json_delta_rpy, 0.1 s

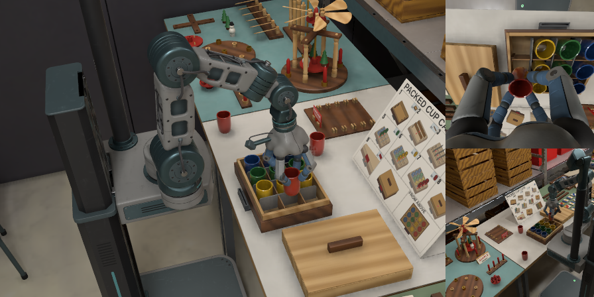R 366 -152 154, 10 -4 -99, 69 73 4, 40, tips 0 -29 157, 32 0 157, 0 31 157, -29 0 157. Base. Camera -5 -1197 1142, 14 77 -63, 97 -24 -7

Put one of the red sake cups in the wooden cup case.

{"arm": {"position": {"x": 0.2, "y": -0.8, "z": -11.5}, "rotation": {"roll": 0.8, "pitch": 0.6, "yaw": -0.5}, "grip": 0.16}}
